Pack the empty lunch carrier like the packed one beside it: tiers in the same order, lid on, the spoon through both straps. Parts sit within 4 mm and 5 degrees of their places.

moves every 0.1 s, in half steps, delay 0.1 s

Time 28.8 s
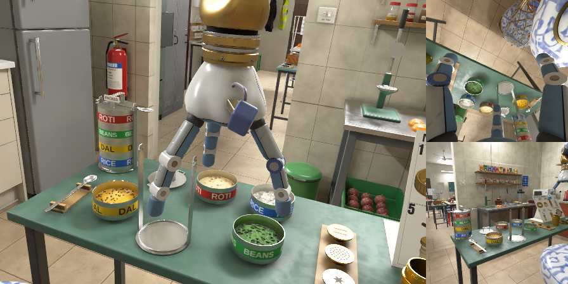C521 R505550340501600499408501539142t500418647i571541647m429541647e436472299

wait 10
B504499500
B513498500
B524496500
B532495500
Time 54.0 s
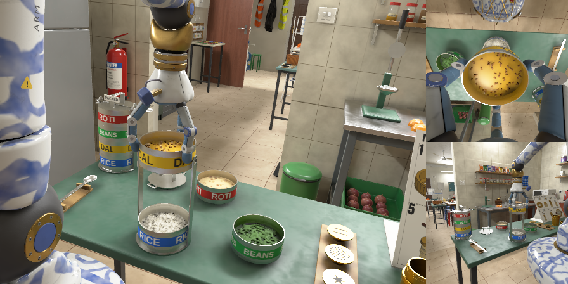C521 R483568404500600500434500575104t500437647i551528647m449528647e455472335

R499578499
R500578497
R501576499
R500572500
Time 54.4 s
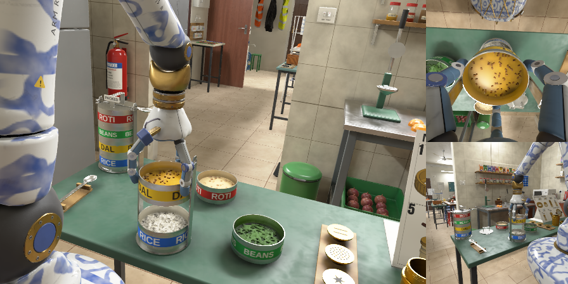C521 R483584404500600500434500575104t500437647i551528647m449528647e457474341

R500554500
R499536499
R499524499
R500518500
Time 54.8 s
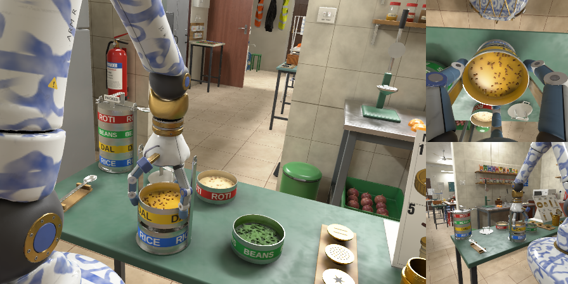C521 R482596404500600500434500575104t500437647i551528647m449528647e460477350

R500508500
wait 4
R501502499t500505501i491496500m509496500
Rt500499500i500500501m500500501
Ri501500500m499500500
Rt500498500i501501500m499501500
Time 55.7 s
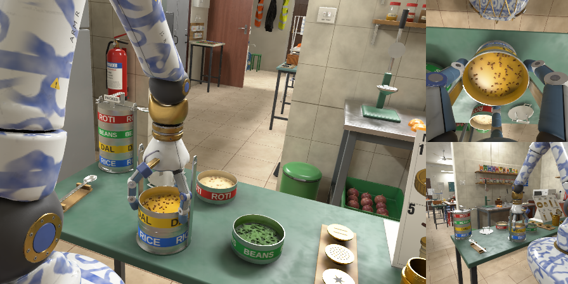C521 R483597404500600500434500575107t500435647i553529647m447529647e461477351

Rt500498500i501501500m499501500
Rt500497500i502501500m498501500
Rt500494500i507504500m492505500
Rt500493500i509506500m490507500
hold
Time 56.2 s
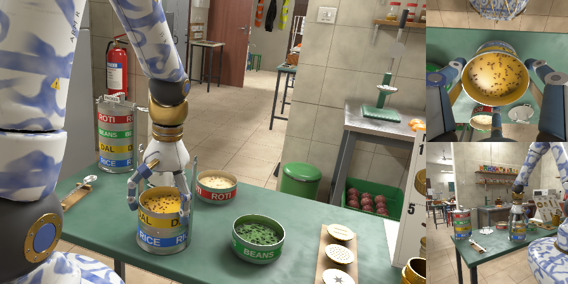C521 R483597404500600501434500575114t500432647i555531647m444531647e461477351

Ri504503499
hold
hold
R500488500
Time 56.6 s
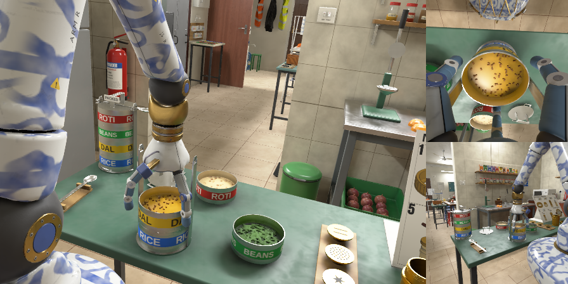C521 R483597404500600501434500575130t500426647i563536647m437536647e461477351

R500466500
R500440500
R500418500
R500402500
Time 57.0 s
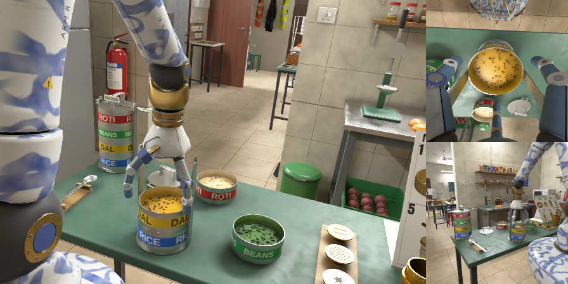C521 R483585404501600501434500575130t500426647i563536646m437536647e458474343

R500396500
R508400497
R523408489
R545430477
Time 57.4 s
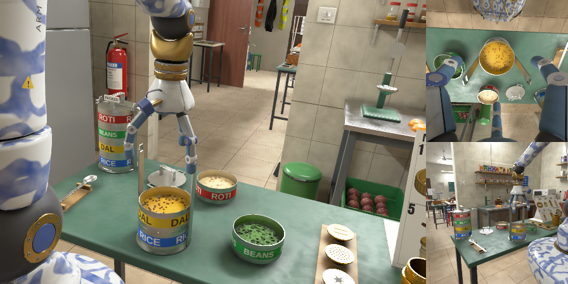C521 R485563403501600501434500575130t500426647i563536646m437536647e455472332

R572464465
R589498459
R592522462
R591540472499498499500
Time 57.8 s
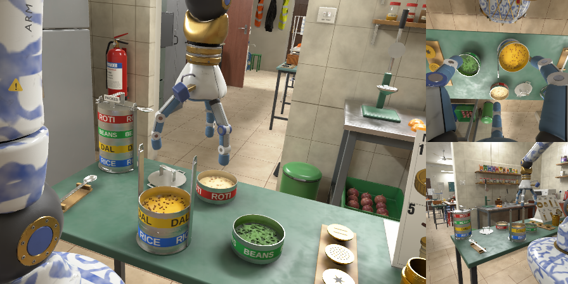C521 R500560395500600501434499575130t500426647i563536646m437536647e456472330

R589552485
R585560500499500499500
R579566514
R572570524e549532572
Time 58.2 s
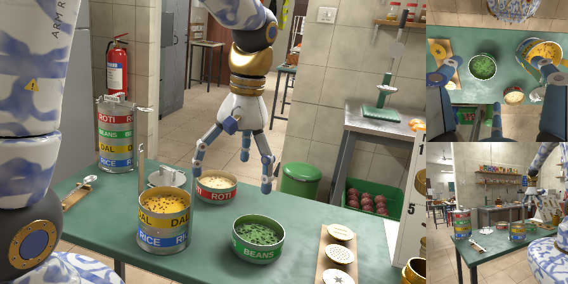C521 R521573394500600500433500575130t500426647i563536646m437536647e467476344

R568574531
R552570530
R535560521
R517540511
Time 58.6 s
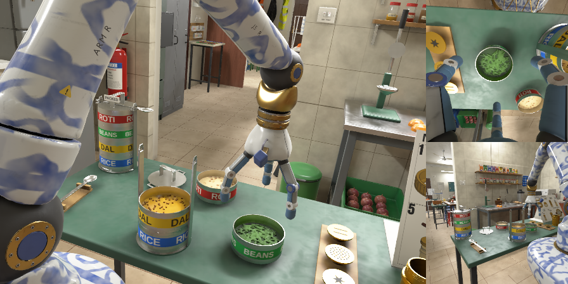C521 R532587399499600499433500575130t500426647i563536646m437536647e475482355

R506518506
hold
R499500501
hold
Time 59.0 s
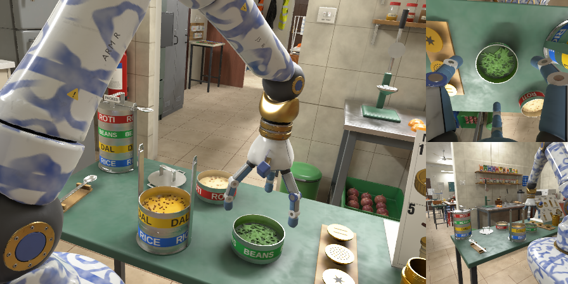C521 R533591400500600500433500575130t500426647i563536646m437536647e478485358

hold
hold
R500522500
R501546501
R501558501
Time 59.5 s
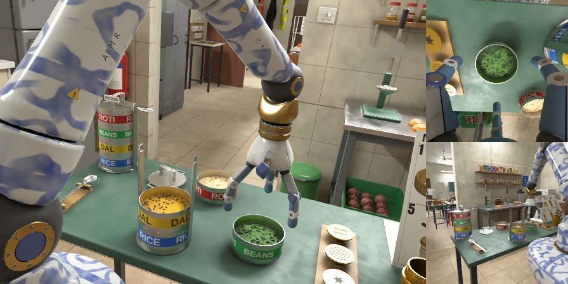C521 R533592400500600500433500575130t500426647i563536646m437536647e479485359

R500562500
R499558499
R500548500
R500528500
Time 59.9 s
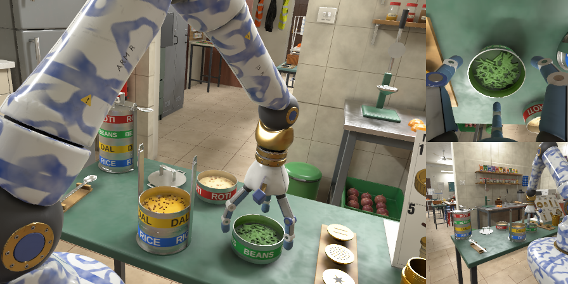C521 R533606400500600500433500575130t500426647i563536646m437536647e483490363

hold
hold
hold
hold
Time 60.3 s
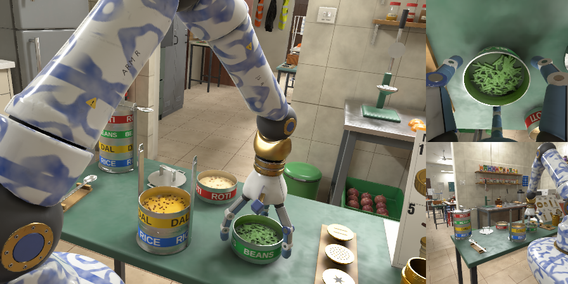C521 R533609400500600500433500575130t500427647i563536646m437536647e485492365

Rt500506499i495497500m504498499
Rt500511499i490494500m509495499
Rt500511500i489494500m510495500
Rt500508500i495497500m510495500
Rt500505500i495497500m505497500
Rt500494500i498499500m501499500
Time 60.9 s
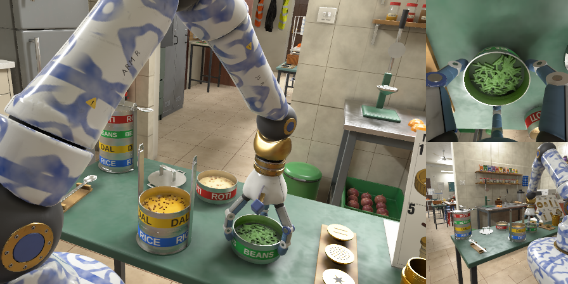C521 R533609400500600500433500575108t500437647i553531646m447531646e485492365

Rt500499501i490495501m507496501
Rt500506501i484491500m514492500
Rt500512501i480489499m519490499
hold
R500486500
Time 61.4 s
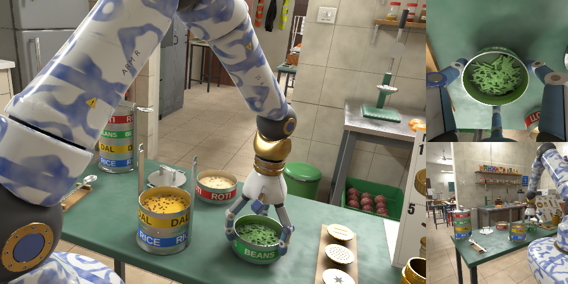C521 R533609400500600500433500575104t500436647i551528647m449528647e485492365

R497464500
R492434500
R487408499
R483394500
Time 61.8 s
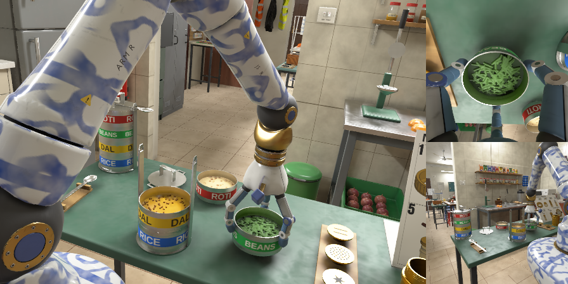C521 R532602400500600500433500575104t500436647i551528647m449528647e482488362

R477390500
R472390500
R465392501
R459396501
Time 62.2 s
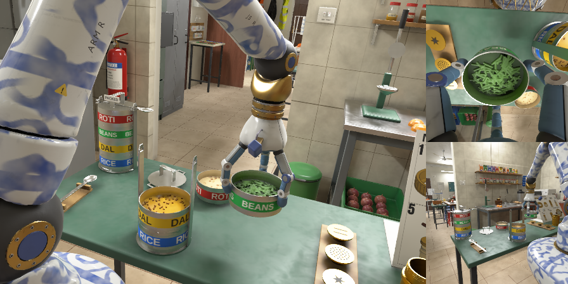C521 R528578400501600500434500575104t500436647i551528647m449528647e472480351

R449398503
R439406504
R429414506
R418428508
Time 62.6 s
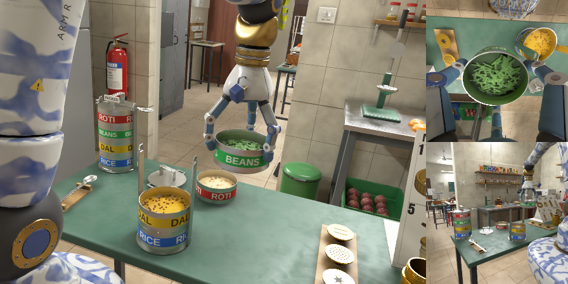C521 R515554401501600500434501575104t500436647i551528647m449528647e461474339

R407444508
R400470510
R395500511
R409524508
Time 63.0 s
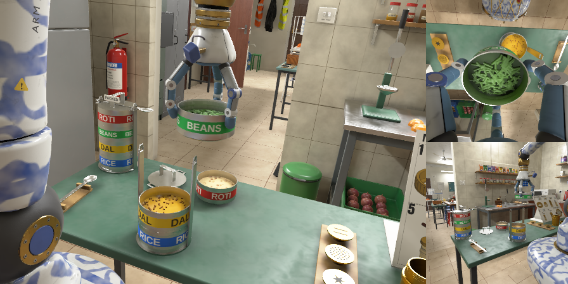C521 R495545403501600500434501575104t500436647i551528647m449528647e455472331

R438538506
R467534504
R487516501
hold
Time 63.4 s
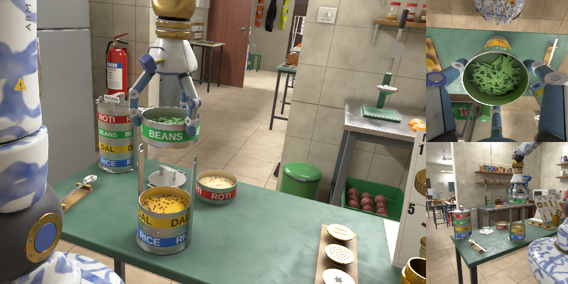C521 R483552404501600500434501575104t500436647i551528647m449528647e454472330

hold
R500498500500502500500
hold
hold
